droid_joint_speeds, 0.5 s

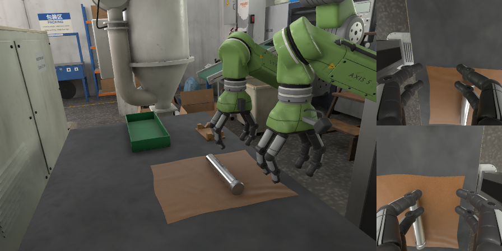R joints -12 -35 64 87 113 154 -54, 389 -138 59, 3 -2 -100, -100 -1 -3, 62, tips 18 -39 147, 18 39 146, -18 39 146, -18 -39 146. L joints -22 -44 79 80 116 152 -42, 362 88 77, 1 1 -100, 100 0 1, 62, tips 18 39 147, 18 -39 146, -18 -39 146, -18 39 146. Torso joints 737. Base. Camera 675 510 358, -22 -92 -33, -97 25 -5

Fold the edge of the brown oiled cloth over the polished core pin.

[0.20, -0.25, -0.03, 0.28, 0.07, -0.10, -0.11, 0.51, 0.000, 0.000, 0.000, 0.000, 0.000, 0.000, 0.000, 0.000, 0.000, 0.000, 0.000, 0.000, -0.15, 0.07, -0.22, 0.12, 0.04, -0.14, 0.24, 0.51, 0.000, 0.000, 0.000, 0.000, 0.000, 0.000, 0.000, 0.000, 0.000, 0.000, 0.000, 0.000, 0.000, 0.000, 0.000, 0.000]
